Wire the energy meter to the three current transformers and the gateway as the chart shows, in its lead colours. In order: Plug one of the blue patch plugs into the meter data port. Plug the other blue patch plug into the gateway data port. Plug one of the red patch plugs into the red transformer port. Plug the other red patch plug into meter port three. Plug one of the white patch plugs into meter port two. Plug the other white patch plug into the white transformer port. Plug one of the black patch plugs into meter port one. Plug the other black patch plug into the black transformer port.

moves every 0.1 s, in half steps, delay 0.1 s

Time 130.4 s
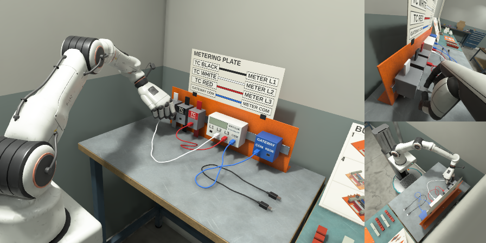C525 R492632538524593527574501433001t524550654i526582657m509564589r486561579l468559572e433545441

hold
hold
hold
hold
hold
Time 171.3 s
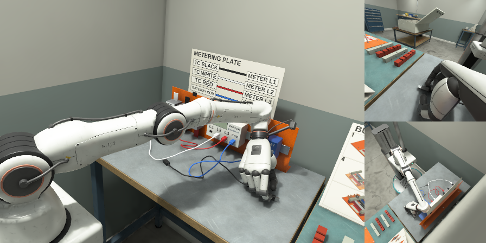C525 R590649428536591478448500414017t524540654i524594657m509562605r486557594l469556584e494582415

R498506499
R497506498
R497504498
R497504498
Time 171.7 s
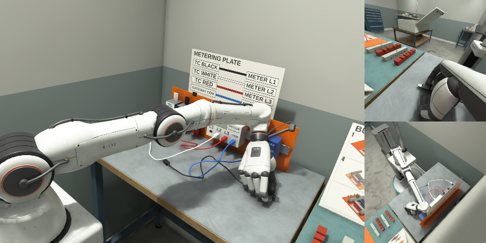C525 R590651428537591478449500414017t524540654i524594657m509562605r486557594l469556584e495583415

R496506499
R497506501
R498498499
hold
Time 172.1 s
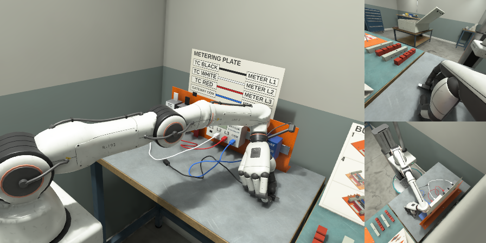C525 R590651428537590478449500414017t524540654i524594656m509562605r486557594l469556584e495584415

R497498498
Ri500499500
hold
hold
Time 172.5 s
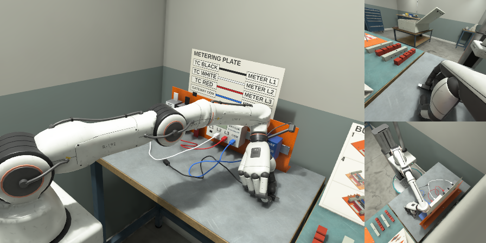C525 R590651428536591478449500414017t524540654i524594657m509562605r486557594l469556584e495583415

Rt500505500i500495500
hold
Ri501495500
Ri501495500
Rt500501500i501495500
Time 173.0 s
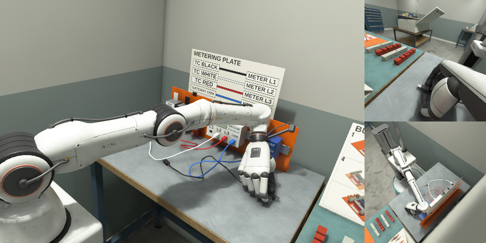C525 R590651428536591478449500414010t524544654i525590657m509561605r486557594l469556584e495583415

R498498499t500502500i500495500
Rt500503500i500495500
Rt500503500i500495500
Rt500503500i501494499
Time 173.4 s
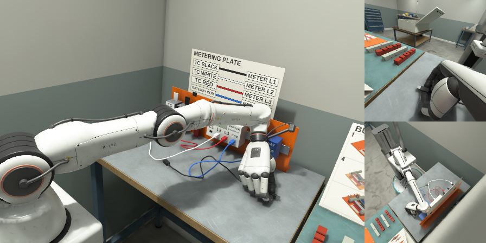C525 R590651428537591478449500414005t524547654i525584657m509561605r486557594l469556584e495583415

Rt500503500i501494499
Rt500499500i500499499
Rt500502499i500497498m500500499r500501499l501500499
Rt501505498i501495497m500500496r500500496l501501496
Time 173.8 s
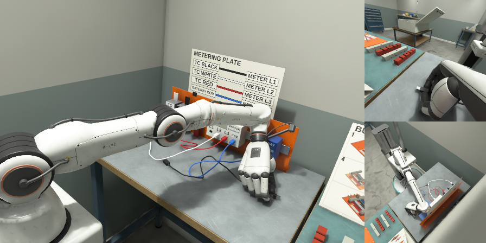C525 R590651428537591478449500414003t524548655i526582657m509561605r486557594l469556584e495583415

Rt501507497i501493497m500500495
Rm500500495r500500496l501501496
Rt501507498i501493497m500500495r500500496l501501497
Rm500500496r500500496l501501497
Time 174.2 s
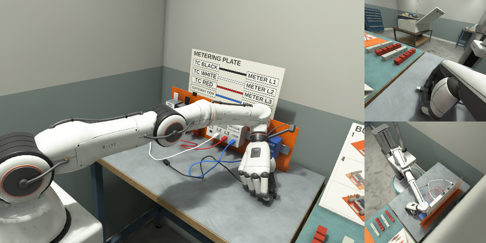C525 R590651428536591478449500414000t525549653i526580656m509562599r486557589l470557580e495583415

Ri501493497m500500496r500501496l500501497
Rm500500496r500501496l500500497
Rm500500496r500501496l500501497
Rm500500496r500501496l500501497
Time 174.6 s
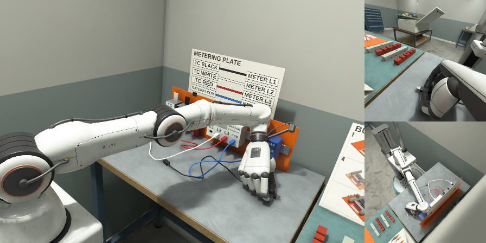C525 R590651428536591478449500414000t525550654i526580657m509562594r486557584l470558576e495583415

R493494496500504500500t501509496i502490494m500501497l500501497
R488488490500510500500t501510496i502488494r499502498
R483484482500516500500t501511496m500502498
R476484478500520500500t501511496r499502499
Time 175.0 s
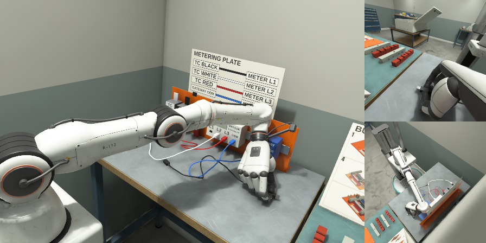C525 R588650427535591477444500417000t525550654i526580657m509563590r486559581l469559573e495584415

R470488473499524502500r500502499
R465488470499526502500i503487493
R462490471500528500500
R457490470500532500500
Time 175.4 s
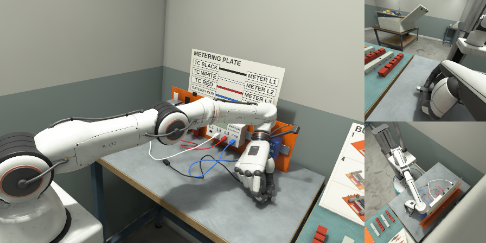C525 R582648422530591471430500428000t525551654i526580657m509564589r486561580l469559572e496580413

R453494469499534502500
R451496468499534502500
R449498469499534502500
R448498471502534501500
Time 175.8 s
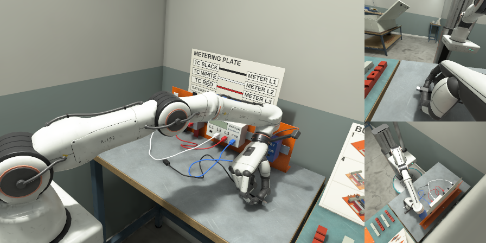C525 R573647415523590464415500448000t525551654i527580657m509564589r486561580l469559572e496572409

R448500473502534501500
R451502476501532503500
R454504479501530503500
R459506483500526500500
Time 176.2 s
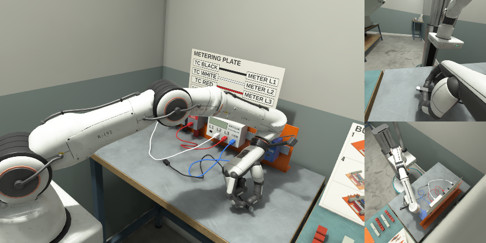C525 R562647410513591460405500470000t525551654i527580657m509564589r486561580l469559572e496562405

R462508485500522500500
R467510488501518503500
R477508492502514501500
R489504495
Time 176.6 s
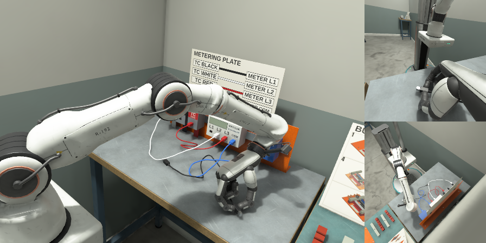C525 R554650407506590458401500485000t525551654i527580657m509564589r486561580l469559572e496557401

hold
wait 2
R498500499
R498504499
R498506499
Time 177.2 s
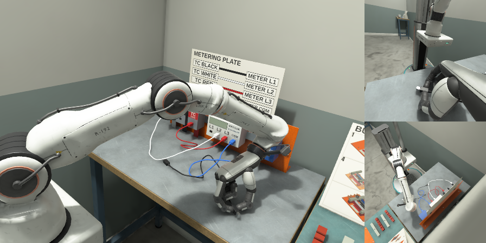C525 R554650407506591458401500487000t525551654i527580657m509564589r486561580l469559572e496556401

R497506501
R497504501
R498504499
R498498499
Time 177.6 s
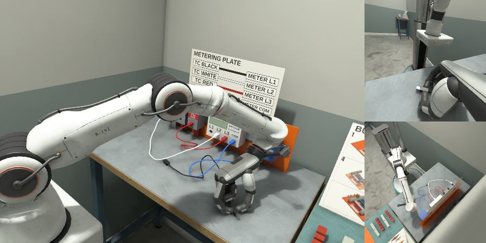C525 R554652407506591458401500487000t525551654i527580657m509564589r486561580l469559572e496557401

hold
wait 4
Rt502509497i501489494
Rt501504498i500495497
Rt500499500i501500500
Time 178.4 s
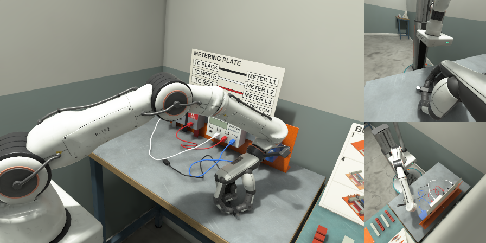C525 R554652407506591458401500487000t525550654i527580657m509564589r486561580l469559572e496557401

Ri501501500
Rt500499500i501502500
R498498499t500498500i500502500
Rt500496500i499504500
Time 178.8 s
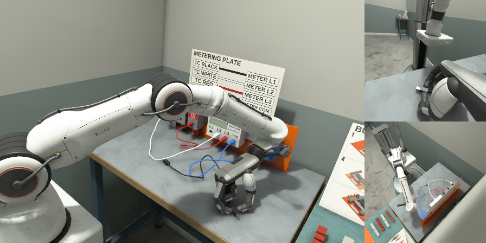C525 R554652407506591458401500487003t525548654i528582657m509564589r486561580l469559572e496557401

Rt499490500i498511499m500498507r500499502l501498505
Rt500493500i498509499m500499508r500497509l500498504
Rt500497501i498506500m500500508r500498506l501497508
Rt500501501i499501500m500500509
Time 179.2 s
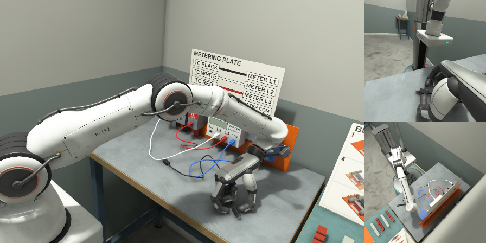C525 R554652407506591458401500487016t524540654i526592656m509562596r486558585l469557576e496557401

Rr500500503l500500504
Rt500502500m500499506l500500503
R498496499r500500503
R498490499r500500503l501500502
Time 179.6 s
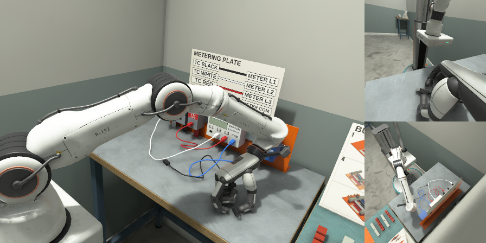C525 R554651407506591458401500487014t524542655i525592657m509562604r486558589l469556582e496557401

R502482501500508500500r500500503l501500502
R509476504499520502500
R516478505499528502500t500499500r500499502
R518482505500530500500
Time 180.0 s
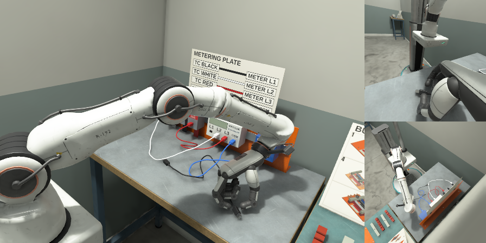C525 R555647407501591458400499496013t524543655i525592657m509562605r486558592l470556584e497559400

R515490503500528500500
R512496503498526499500
R506500502498518499500
hold
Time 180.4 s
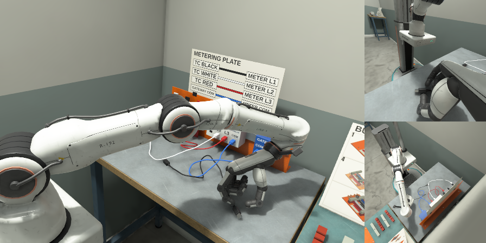C525 R558646408492590458401500517014t524541655i525592657m509562605r486557593l470556585e502569397

hold
Rt500501500i500499500
R494498498499496497500
R489500498496494495500t500505498i500496498m500500498r500500498l500500498
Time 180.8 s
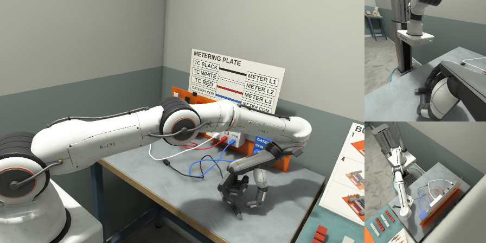C525 R558646408492590458402500518013t524542655i525592657m509562605r486557593l470556585e502571397

R484502499493492493500t500502500i500497500m500500501r500500501l500499500
R484504499493492493500t500503499i500496499m500500499r500500499l500500499
R487504498494492494500t500498501i500501501m500500501r500500501l500500501
R489506498494494494500t501500500i500499500
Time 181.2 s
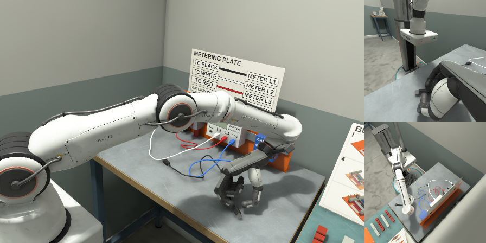C525 R556647408499588453401505512009t524545654i525588656m509561604r486557593l470555584e499563399

R491506499498496496500t500499501i500501501m500500501
R496508499
R498508499
R498508499
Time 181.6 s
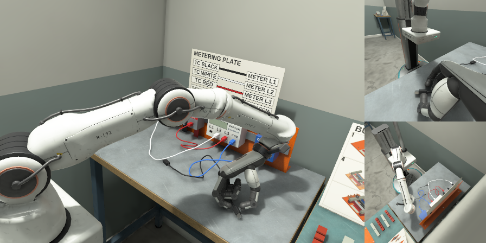C525 R555649408502587451401507509010t525544655i525589657m509561605r486557593l469555584e498560400

R497506498
R497504498
R497502501
hold
